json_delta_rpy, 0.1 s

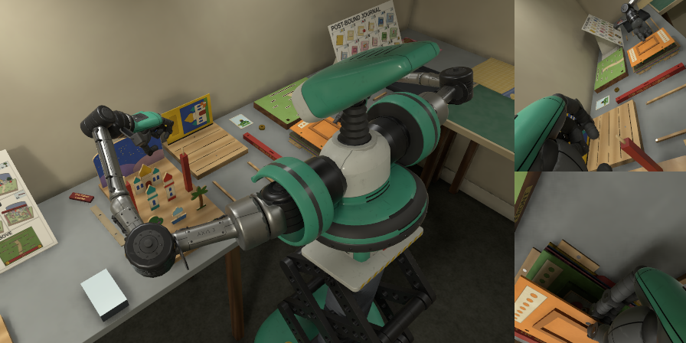R 400 -366 63, -2 99 -14, -6 -14 -99, 0, tips 15 41 125, 24 51 126, 6 52 125, -10 43 56, -22 42 51. L 477 290 261, 7 -26 -96, -23 94 -26, 17, tips 17 -24 107, 17 -69 108, 6 -43 74, -10 -41 66, -21 -39 60. Base. Camera -374 664 992, 56 -47 -68, -65 -76 0

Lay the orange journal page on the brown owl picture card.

{"right": {"position": {"x": 0.1, "y": -0.4, "z": -1.8}}}
